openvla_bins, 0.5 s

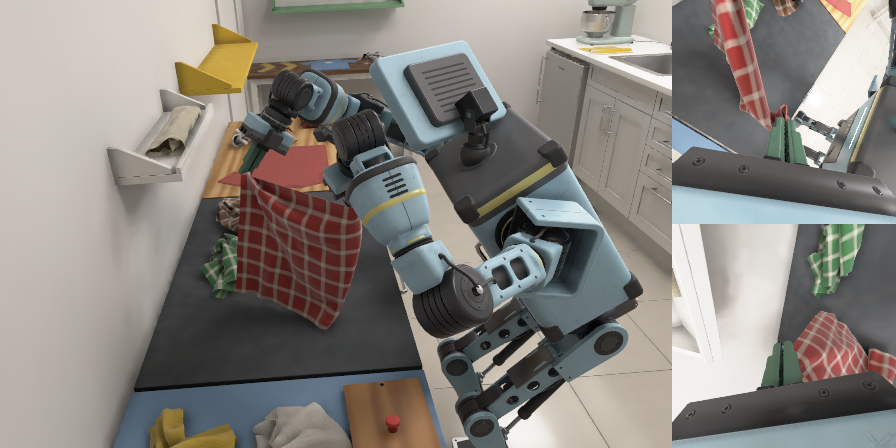R -204 -120 1233, -52 84 17, 69 30 65, 2. L 33 -52 1084, -2 45 89, 84 -47 26, 3. Base. Camera 1600, -4 -88 -46

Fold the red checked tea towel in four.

181 111 154 118 131 117 0 146 123 136 123 116 133 10 128 128 128
